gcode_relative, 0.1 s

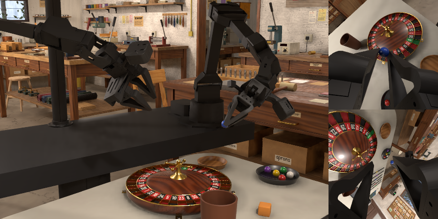R 381 25 1016, 13 72 -68, -49 64 59, 38. L 472 191 955, 3 -76 -65, -74 42 -53, 16. Camera 1155 -452 1198, -81 54 -22, 56 83 0

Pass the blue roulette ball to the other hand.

T1 G91 G1 X5.8 Y3.2 Z-3.5 A3.1 B-1.1 C1.6 S38.0
T2 G91 G1 X-5.8 Y-11.2 Z5.1 A-3.8 B-0.3 C-0.6 S6.2
